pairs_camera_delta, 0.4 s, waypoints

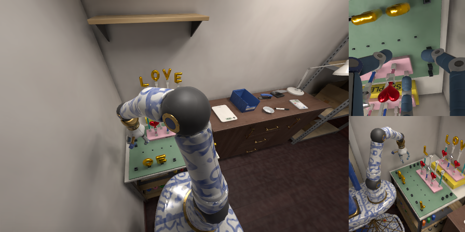R -195 140 669, 0 63 78, -88 -36 29, 52, tips 0 -34 147, 29 17 147, -30 17 147. Base. Head -14 45. Camera 813, 0 -71 -71

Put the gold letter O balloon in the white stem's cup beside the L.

position x=+5 y=+109 z=+18 rotation rx=-2.4 ry=+10.8 rz=+14.1 thumb thumb_x=+0 thumb_y=-1 thumb_z=+0 index index_x=+1 index_y=+1 index_z=+0 middle middle_x=+1 middle_y=+0 middle_z=+0 | base forward=+0 left=+0 turn_left=+0.0
